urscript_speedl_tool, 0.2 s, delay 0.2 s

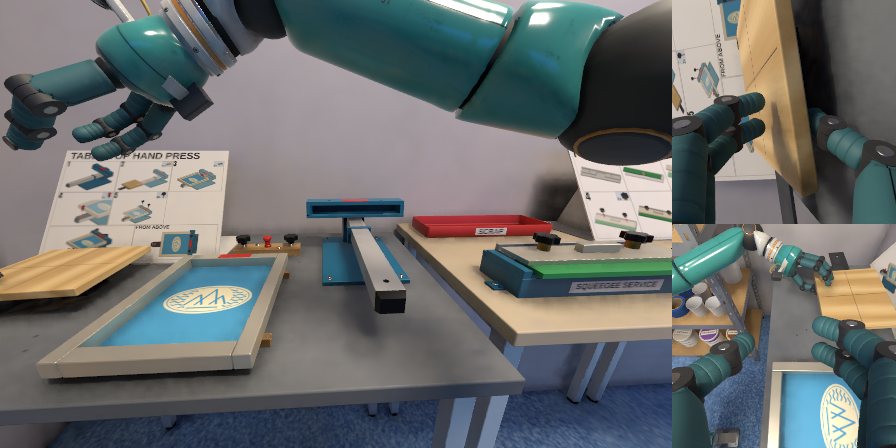R -258 -17 231, -83 55 -10, -11 1 99, 45, tips 0 -32 145, 12 30 146, -12 30 146. L -558 199 304, 34 38 86, -15 93 -35, 29, tips 0 24 146, 12 -23 147, -12 -23 147. Base. Camera 1070, 0 29 96, 100 0 0

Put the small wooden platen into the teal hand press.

speedl(in_tool([0.000, 0.000, 0.000, 0.00, 0.00, 0.00]), a=5) # right
rq_move(164) # right
set_thumb([0.000, 0.000, 0.000]) # right
set_index([0.000, 0.000, 0.000]) # right
set_middle([0.000, 0.000, 0.000]) # right
speedl(in_tool([-0.018, -0.013, 0.031, -0.02, 0.14, 0.04]), a=5) # left
rq_move(206) # left
set_thumb([0.000, 0.006, 0.003]) # left
set_index([0.000, -0.007, 0.003]) # left
set_middle([0.000, 0.000, 0.000]) # left
set_base([0.000, 0.000, 0.00])
